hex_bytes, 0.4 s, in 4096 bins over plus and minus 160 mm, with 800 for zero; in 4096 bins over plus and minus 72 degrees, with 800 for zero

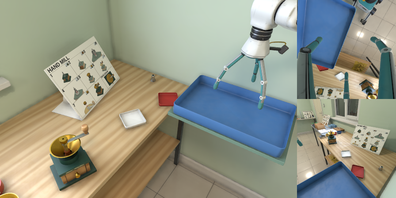R 346 480 671, 0 100 0, -68 0 -73, 175, tips 0 -96 200, 83 48 200, -83 48 200. Base. Camera 788, 0 61 79, 100 0 0

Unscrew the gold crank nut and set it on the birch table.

7FC8078037FC8018000008008008008008008008008008009E892F800
